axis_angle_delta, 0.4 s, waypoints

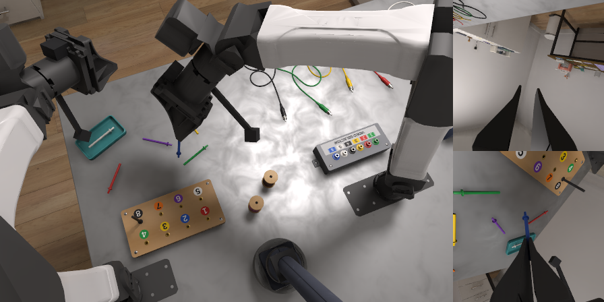R 285 92 124, -4 66 -75, -70 51 49, 4. L 462 181 159, 59 -72 -36, 75 66 -8, 20. Camera 29 104 667, 34 -14 -93, -36 -93 1

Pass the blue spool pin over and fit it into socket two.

right position: -9.3 2.7 -1.6; rotation: -0.33 -0.69 0.65 24.4; gripper: 0.0
left rotation: 0.00 0.04 -1.00 0.1; gripper: 1.9
